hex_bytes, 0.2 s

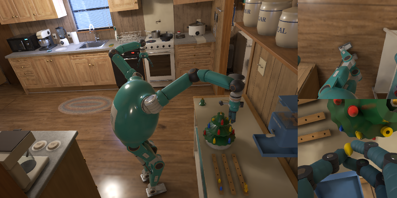R 413 763 897, 0 100 -1, 30 1 95, 0, tips 0 -8 145, 12 13 148, -12 0 143. L -124 730 1826, 0 100 0, 99 0 -14, 126, tips 0 75 145, 12 -74 147, -12 -74 147. Base. Camera 1000, -6 53 85, 99 12 0

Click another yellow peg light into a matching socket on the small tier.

86E9937237F88079BDFFF800800800800800800800800800800800800800800800000800800800800800800800800800800800800
